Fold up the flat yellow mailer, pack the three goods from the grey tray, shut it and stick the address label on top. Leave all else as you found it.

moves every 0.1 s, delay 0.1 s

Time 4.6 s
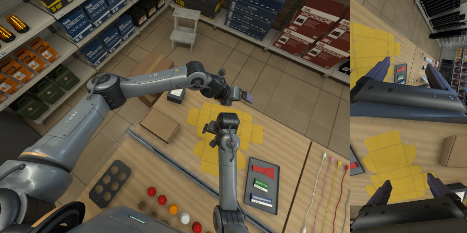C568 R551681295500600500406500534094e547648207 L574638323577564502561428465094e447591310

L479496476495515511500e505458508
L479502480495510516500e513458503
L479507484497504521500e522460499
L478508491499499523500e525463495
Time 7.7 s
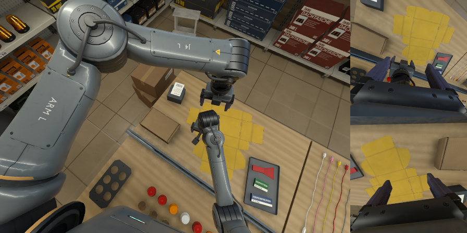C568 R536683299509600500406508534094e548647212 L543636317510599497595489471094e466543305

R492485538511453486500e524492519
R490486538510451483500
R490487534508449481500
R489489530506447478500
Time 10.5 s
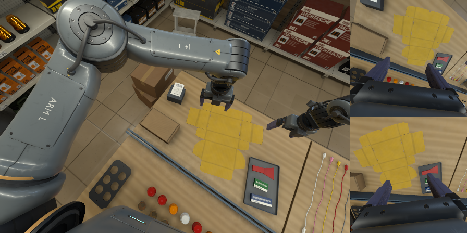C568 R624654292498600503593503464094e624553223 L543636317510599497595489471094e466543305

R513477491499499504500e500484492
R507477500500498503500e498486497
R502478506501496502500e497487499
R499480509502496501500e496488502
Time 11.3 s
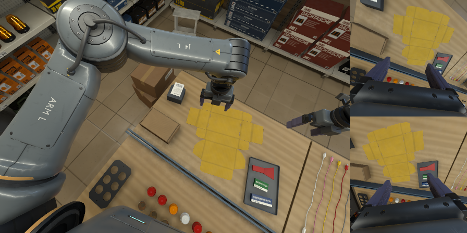C568 R630636291490599503595510471094e623542220 L543636317510599497595489471094e466543305

R499499501
hold
R500500500
hold
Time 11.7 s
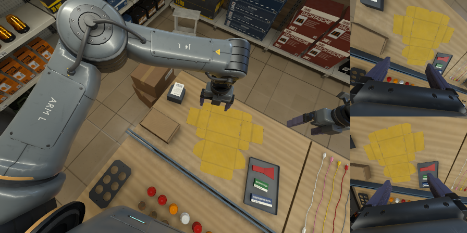C568 R629636291490599503595511471094e623542220 L543636317510599497595489471094e466543305

hold
R500501500
R500503500 L500503500
R500506500e500506500 L500506500e501506500
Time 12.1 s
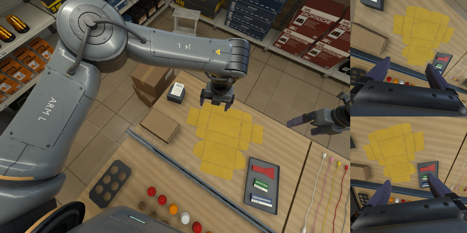C568 R629636291490599503595511471094e623542220 L543636317510599497595489471094e466543305

R500509500e499510500 L500510500e500510499
R500512500e499513500 L500512500e500513499
R500515501e500515500 L500515500e500515500
R500518500e500518500 L500518500e500518500
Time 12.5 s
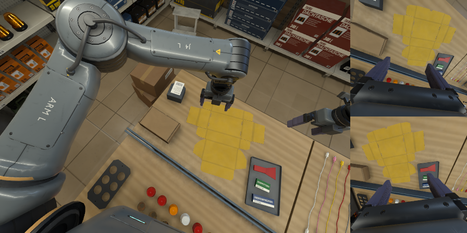C568 R629635291490599503595511471094e622540220 L543635317510599497595489471094e466542305

R500522499e500521500 L499522500e500521500
R500524500e500523500 L499524500e500524500
R500526501e501524501 L500525500e501525501
R500523500e501521501 L500523500e501522500
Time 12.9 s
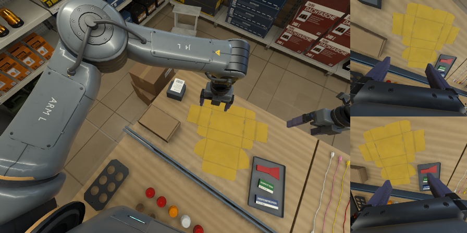C568 R630637291490599503595511471094e622540220 L543637317510599497595489471094e466542305

R500521500e500520500 L500521500e501520500
R499520500e500520500 L500520500e500520500
R499520500e500520500 L500520500e501520500
R500518500e500519500 L500519500e500519500
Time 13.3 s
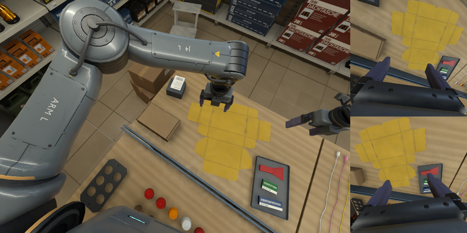C568 R629638291490599503595511471094e623541220 L543638317510599497595489471094e466543305

R501518500e500519500 L500518500e500519500
R500519500e500520500 L500519500e500520500
R500521500e500521500 L500521500e501521500
R500521500e500521500 L500521500e501520500
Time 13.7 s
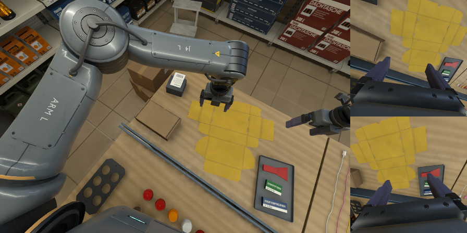C568 R629637291490599503595511471094e623542220 L543637317510599497595489471094e466544305

R500519500e500519500 L500519500e500519500
R500519500e500519500 L500519500e500519500
R500519500e500519500 L500519500e500520500
R500519500e500519500 L500519500e500520500
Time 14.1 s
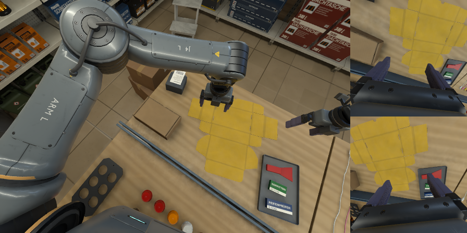C568 R629638291490599503595511471094e623541220 L543638317510599497595489471094e466543305

R500519500e500519500 L500519500e500519500
R500519500e500519500 L500519500e500519500
R500520500e500520500 L500520500e500519500
R500520500e500520500 L500520500e500520500
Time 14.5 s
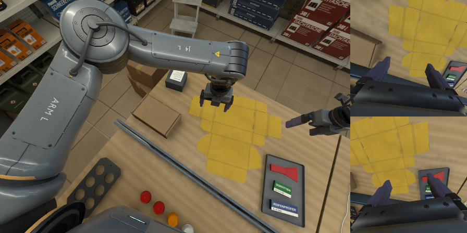C568 R629638291490599503595511471094e623541220 L543638317510599497595489471094e466543305

R500519500e500520500 L500519500e500520500
R500519500e500519500 L500519500e500519500
R500519500e500519500 L500519500e500519500
R500519500e500519500 L500519500e500519500
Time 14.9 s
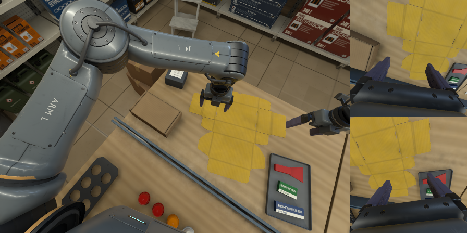C568 R630638291490599503595511471094e623542220 L543638317510599497595489471094e466543305

R500519500e500519500 L500519500e500519500
R500519500e500519500 L500519500e500519500
R500519500e500519500 L500519500e500519500
R500518500e500518500 L500518500e500518500
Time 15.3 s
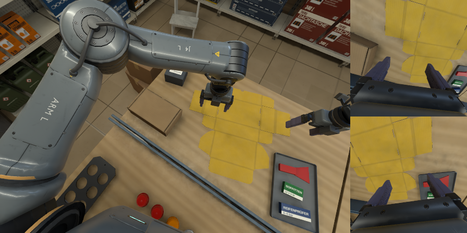C568 R629638291490599503595511471094e623541220 L543638317510599497595489471094e466543305

R500517500e500518500 L500517500e500517500
R500518500e500519500 L500518500e500518500
R500520500e500519500 L500520500e500520500
R500520500e500519500 L500520500e500520500
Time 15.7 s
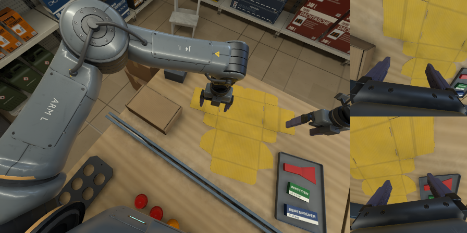C568 R630638291490599503595511471094e623541220 L543638317510599497595489471094e466543305

R500519500e500519500 L500519500e500519500
R500518500e500519500 L500518500e500518500
R500519500e500519500 L500519500e500519500
R500519500e500519500 L500519500e500519500
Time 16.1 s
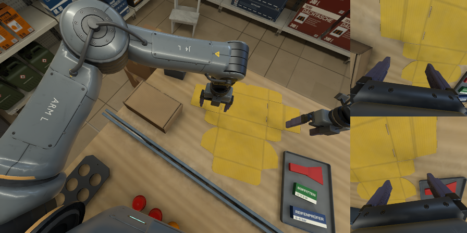C568 R629638291490599503595511471094e623542220 L543638317510599497595489471094e466543305

R500519500e500519500 L500519500e500519500
R500518500e500518500 L500518500e500518500
R500518500e500518500 L500518500e500518500
R500517500e500518500 L500517500e500518500
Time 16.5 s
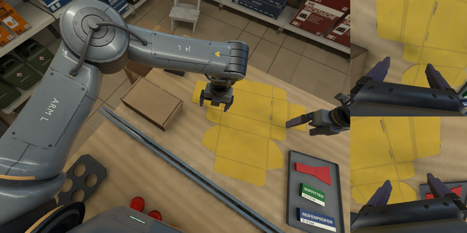C568 R630638291490599503595511471094e623542220 L543638317510599497595489471094e466543305

R500515500e500517499 L500515500e500517499
R500512500e499515499 L500512500e499515499
R500509500e499511499 L500509500e499511500
R500506500e500506500 L500506500
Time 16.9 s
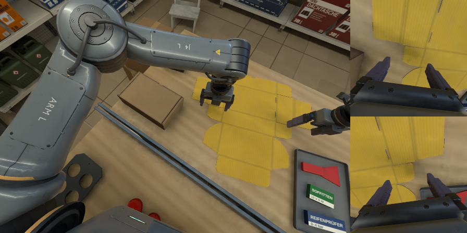C568 R629636291490599503595511471094e623541220 L543636317510599497595489471094e466542305

Re500502500
hold
hold
hold
R501520501500499500460e504517502 L500520501501500500460
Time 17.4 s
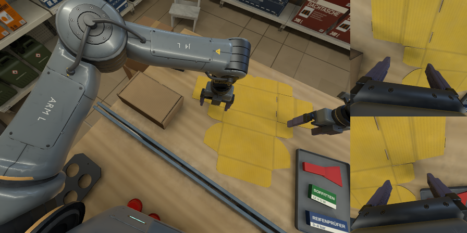C568 R630635291490599503595511471094e622541220 L543635317510599497595489471094e466543305

R502537501500499500460e507533504 L500537501501500500460
R501536499500500500460e506531502 L498535500500499501460
R501522500e503519501 L499522501
R502514501e501512502 L500515501500500500460
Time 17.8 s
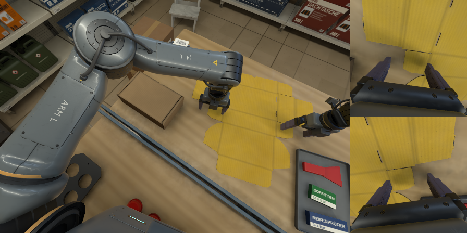C568 R630647291490599503595511472094e624551221 L543647318510599497595490471084e468549305

R501510500500500500460 L501510501500500500470
R495510501500499501471 L505510498500501498500
hold
hold
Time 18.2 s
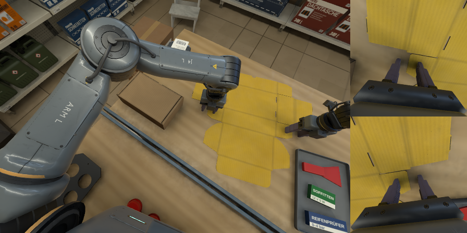C568 R633650291494600502595506470041e624554221 L540650319506600499596494474042e469551305

hold
hold
hold
R488503503 L511504496
R486500504 L513501495
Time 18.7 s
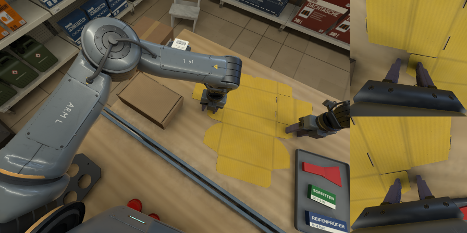C568 R633650291494600502595506470041e624554221 L540650319505600499596494473042e469551305

R488500503 L509501496
R492500502 L508501496
R494500501 L509501496
R496500500 L507501497
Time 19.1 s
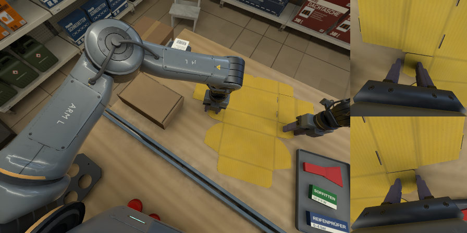C568 R629649292492600502595509471040e624554222 L544649318508600498596492472040e471551304

R498498500 L504499498
R498496500 L504497498
R497493501 L505494498
R496491501 L505491499
